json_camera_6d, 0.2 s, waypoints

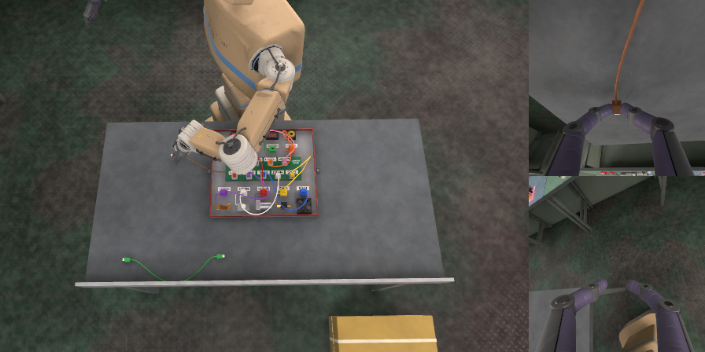R -646 -583 1439, -50 57 65, 9 -72 69, 27, tips 0 -22 146, 0 22 146. L -344 -82 1513, -43 21 88, -17 94 -30, 7, tips 0 12 146, 0 -12 146. Base. Camera 1437, 0 -34 -94
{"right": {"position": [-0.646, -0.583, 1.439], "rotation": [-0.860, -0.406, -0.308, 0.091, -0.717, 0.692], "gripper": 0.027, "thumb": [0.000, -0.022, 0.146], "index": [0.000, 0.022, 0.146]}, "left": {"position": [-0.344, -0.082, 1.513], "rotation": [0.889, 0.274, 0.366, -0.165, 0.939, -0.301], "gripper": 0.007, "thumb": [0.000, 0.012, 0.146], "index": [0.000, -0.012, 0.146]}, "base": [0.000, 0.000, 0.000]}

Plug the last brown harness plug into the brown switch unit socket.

{"right": {"position": [-0.646, -0.583, 1.439], "rotation": [-0.860, -0.407, -0.308, 0.091, -0.716, 0.692], "gripper": 0.027, "thumb": [0.000, -0.022, 0.146], "index": [0.000, 0.022, 0.146]}, "left": {"position": [-0.328, -0.094, 1.485], "rotation": [0.932, 0.137, 0.336, -0.072, 0.977, -0.200], "gripper": 0.000, "thumb": [0.000, -0.005, 0.138], "index": [0.000, 0.010, 0.136]}, "base": [0.000, 0.000, 0.000]}
